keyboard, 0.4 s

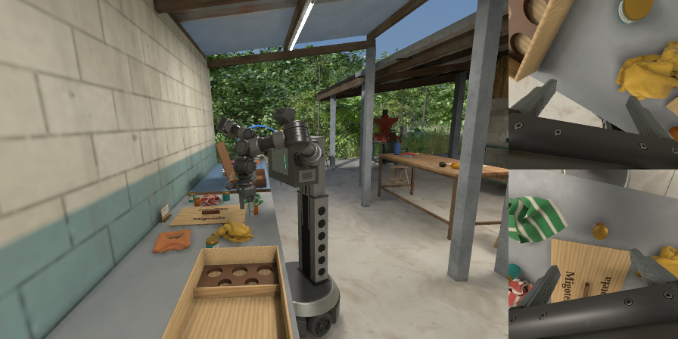R -42 359 1547, 0 100 0, 38 0 -92, 110. L -57 397 1056, 0 100 0, -38 0 92, 110. Base. Camera 602, -1 19 98, 100 5 0

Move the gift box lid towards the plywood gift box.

R> a1 w1 L> a2 w2 B 0 0 3.3
